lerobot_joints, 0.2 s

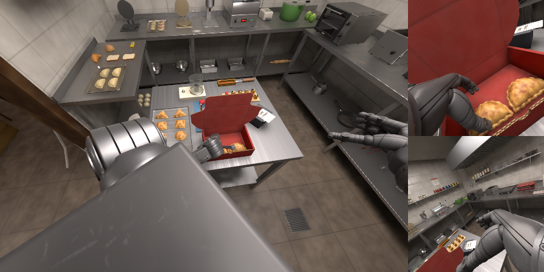R joints 71 48 -61 141 38 -65 128, 447 -7 486, 19 87 -45, 98 -20 3, 81, tips 13 -10 103, 18 89 104, 3 90 105, -11 90 102, -24 88 86. L joints -18 14 -5 118 -21 -72 75, 398 287 72, 23 -10 -97, -55 -83 -4, 61, tips 13 -2 105, 20 -74 106, 6 -76 106, -9 -35 48, -18 -34 44. Torso joints 935. Base. Head 50 56. Camera 98 54 713, 36 43 -83, 77 -64 0
{"right_j1.pos": 71.5, "right_j2.pos": 47.9, "right_j3.pos": -61.1, "right_j4.pos": 140.8, "right_j5.pos": 37.7, "right_j6.pos": -64.5, "right_j7.pos": 128.1, "right_grip.pos": 100, "right_thumb_x.pos": 12.5, "right_thumb_y.pos": -10.3, "right_thumb_z.pos": 103.3, "right_index_x.pos": 17.8, "right_index_y.pos": 89.0, "right_index_z.pos": 104.3, "right_middle_x.pos": 3.3, "right_middle_y.pos": 89.6, "right_middle_z.pos": 105.3, "right_ring_x.pos": -10.6, "right_ring_y.pos": 89.9, "right_ring_z.pos": 102.2, "right_little_x.pos": -23.6, "right_little_y.pos": 87.8, "right_little_z.pos": 85.8, "left_j1.pos": -18.1, "left_j2.pos": 13.8, "left_j3.pos": -5.0, "left_j4.pos": 118.2, "left_j5.pos": -21.0, "left_j6.pos": -71.8, "left_j7.pos": 74.7, "left_grip.pos": 75, "left_thumb_x.pos": 12.7, "left_thumb_y.pos": -1.8, "left_thumb_z.pos": 104.5, "left_index_x.pos": 19.7, "left_index_y.pos": -74.4, "left_index_z.pos": 105.9, "left_middle_x.pos": 5.7, "left_middle_y.pos": -75.6, "left_middle_z.pos": 105.8, "left_ring_x.pos": -8.7, "left_ring_y.pos": -34.9, "left_ring_z.pos": 48.3, "left_little_x.pos": -18.2, "left_little_y.pos": -34.3, "left_little_z.pos": 44.2, "t1.pos": 934.6, "forward.pos": 0.0, "left.pos": 0.0, "turn_left.pos": 0.0, "pan.pos": 50.1, "tilt.pos": 56.0}

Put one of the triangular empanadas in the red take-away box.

{"right_j1.pos": 71.4, "right_j2.pos": 47.9, "right_j3.pos": -61.2, "right_j4.pos": 140.7, "right_j5.pos": 37.6, "right_j6.pos": -64.6, "right_j7.pos": 128.0, "right_grip.pos": 100, "right_thumb_x.pos": 12.5, "right_thumb_y.pos": -10.3, "right_thumb_z.pos": 103.3, "right_index_x.pos": 17.8, "right_index_y.pos": 89.0, "right_index_z.pos": 104.3, "right_middle_x.pos": 3.3, "right_middle_y.pos": 89.6, "right_middle_z.pos": 105.3, "right_ring_x.pos": -10.6, "right_ring_y.pos": 89.9, "right_ring_z.pos": 102.2, "right_little_x.pos": -23.7, "right_little_y.pos": 87.8, "right_little_z.pos": 85.8, "left_j1.pos": -19.6, "left_j2.pos": 22.3, "left_j3.pos": -3.6, "left_j4.pos": 125.3, "left_j5.pos": -8.3, "left_j6.pos": -71.3, "left_j7.pos": 65.9, "left_grip.pos": 82, "left_thumb_x.pos": 12.7, "left_thumb_y.pos": 0.6, "left_thumb_z.pos": 104.5, "left_index_x.pos": 19.6, "left_index_y.pos": -78.0, "left_index_z.pos": 105.7, "left_middle_x.pos": 5.6, "left_middle_y.pos": -78.2, "left_middle_z.pos": 105.7, "left_ring_x.pos": -8.7, "left_ring_y.pos": -33.9, "left_ring_z.pos": 51.4, "left_little_x.pos": -17.2, "left_little_y.pos": -32.3, "left_little_z.pos": 47.2, "t1.pos": 934.9, "forward.pos": 0.0, "left.pos": 0.2, "turn_left.pos": 0.0, "pan.pos": 50.1, "tilt.pos": 56.0}
